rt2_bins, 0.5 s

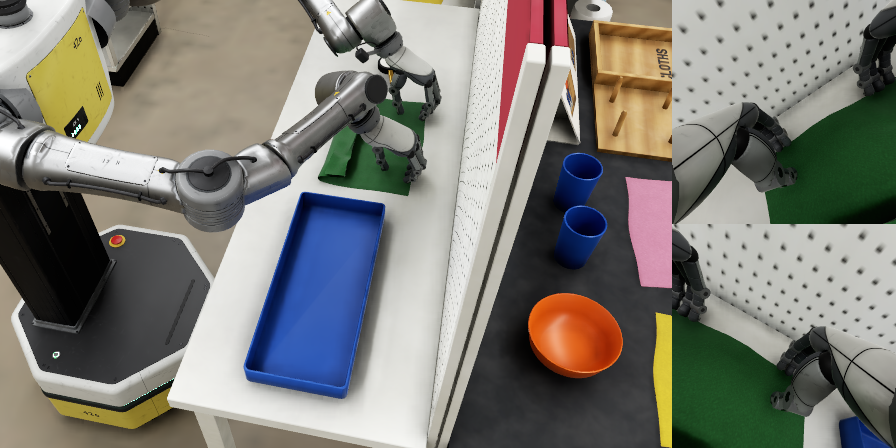R 740 101 22, 3 11 -99, 100 -6 2, 34, tips 14 25 134, 25 76 135, 7 76 136, -11 76 132. L 747 282 23, 2 -10 -99, -100 6 -3, 34, tips 14 -26 134, 25 -76 135, 6 -76 135, -11 -76 132. Base. Camera 812 -878 988, -13 63 -76, 98 20 0

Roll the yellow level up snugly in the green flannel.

0 127 128 121 128 128 128 170 128 128 128 128 128 128 128 128 128 128 128 128 128 128 121 128 128 128 171 128 128 128 128 128 128 128 128 128 128 128 128 128 128 128
